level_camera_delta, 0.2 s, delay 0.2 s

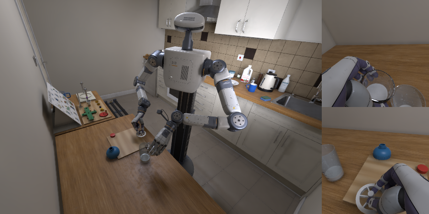R -113 689 822, 35 78 -51, -82 0 -57, 2, tips 16 35 125, 16 59 125, 6 44 65, -10 42 58, -22 41 52. L -21 611 592, -47 88 -5, 30 21 93, 55, tips 15 -10 124, 21 -81 125, 4 -81 125, -13 -76 121, -28 -77 109. Camera 1620, 2 50 87, 100 -5 0

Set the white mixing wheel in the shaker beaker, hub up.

R508454469500500501498t500506498i501494498m500500501r500500500l500500500 L535513469505489510485t501485499i500509499m500504499r500501500l500500500
